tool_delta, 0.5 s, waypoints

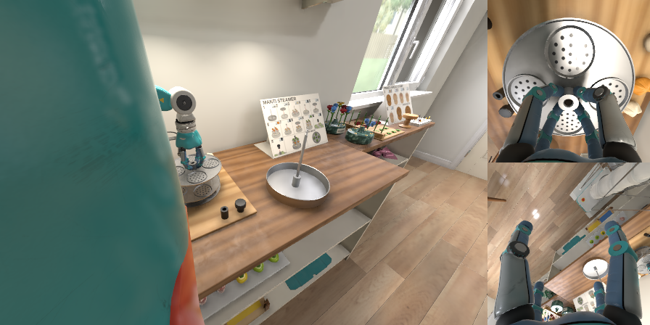R 328 -77 15, 0 100 0, -50 0 87, 126, tips 0 -73 123, 72 0 123, 0 72 123, -72 0 123. L -179 309 485, -1 100 0, -95 -1 31, 22, tips 0 18 123, 19 0 123, 0 -17 123, -17 0 123. Base. Head 60 32. Camera 428, 0 53 85, 100 0 0

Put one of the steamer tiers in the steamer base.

R499500500500500500500 L446434439500500539485t500486494i480500489m500518491r517500491 B500500500 E499500
